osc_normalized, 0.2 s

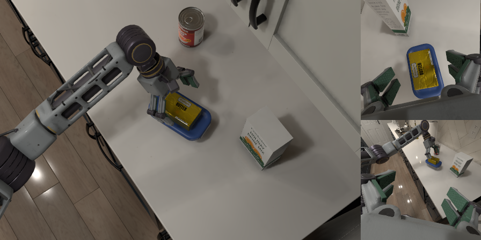R 415 26 341, 31 79 -54, 78 -53 -33, 112. L 711 418 132, 20 -46 -87, -92 -40 0, 112. Camera 443 25 1311, 19 28 -94, 82 -57 0

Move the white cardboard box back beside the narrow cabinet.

[0.000, 0.000, 0.000, 0.000, 0.000, 0.000, -1.00, 0.045, -0.097, 0.153, 0.003, -0.014, 0.191, -1.00]
